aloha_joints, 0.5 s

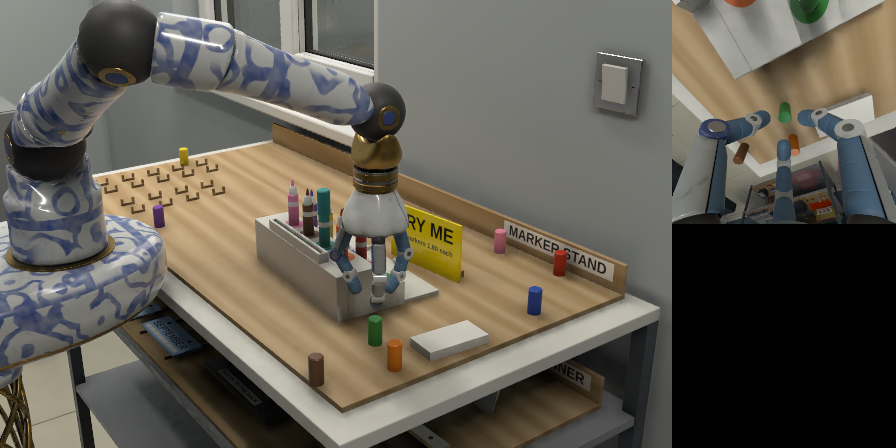R joints 92 55 66 97 126 -67 -130, 376 -367 92, 0 2 -100, 50 -87 -2, 38, tips 0 -26 146, 23 13 147, -24 14 147. Torso joints 583. Base. Camera -270 -1221 612, 53 77 -37, 82 -57 -2
[1.609, 0.968, 1.157, 1.690, 2.192, -1.170, -2.275, 0.27, 0.000, -0.026, 0.146, 0.023, 0.013, 0.147, -0.024, 0.014, 0.147, 0.583, 0.000, 0.000, 0.000]

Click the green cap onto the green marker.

[1.596, 0.992, 1.125, 1.688, 2.155, -1.140, -2.269, 0.27, 0.000, -0.027, 0.146, 0.024, 0.013, 0.147, -0.024, 0.013, 0.147, 0.583, 0.000, 0.000, 0.000]
